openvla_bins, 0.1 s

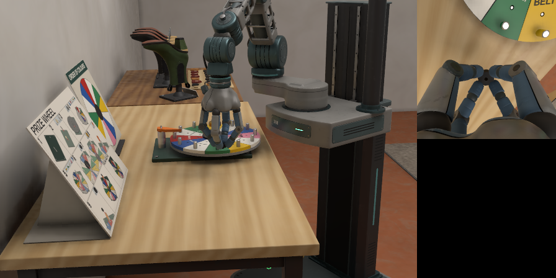R 37 7 1488, 3 96 29, 95 6 -30, 21, tips 0 -20 157, 19 0 158, 0 20 158, -21 0 157. Base. Camera 552, -3 -95 -30

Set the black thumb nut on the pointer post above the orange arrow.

114 121 142 128 120 126 10 128 128 128 128 128 128 128 128 128 128 128 128 128 128 128
